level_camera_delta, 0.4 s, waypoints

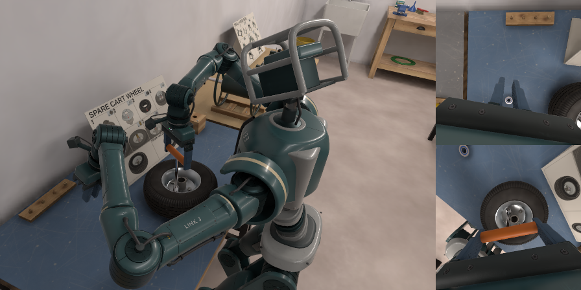R -65 634 850, 0 100 0, -62 0 79, 100. L -279 652 673, -33 94 5, 54 14 83, 17. Base. Camera 844, 6 56 83, 100 -10 0

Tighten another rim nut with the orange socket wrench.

R500500500500614500490 L500500500 B500500500
